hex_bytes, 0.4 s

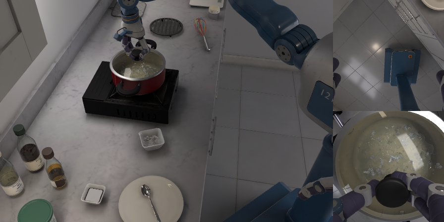R -106 705 1013, 9 100 1, -81 6 58, 15, tips 0 -18 144, 12 11 145, -12 17 144. L 277 491 241, 0 100 0, -56 0 83, 126, tips 0 75 145, 12 -74 147, -12 -74 147. Camera 935, 0 70 71, 100 0 0

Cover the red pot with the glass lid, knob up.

8057FE811800800800D748007138558008B28268008C6843800800800800800800000800800800800800800800800800
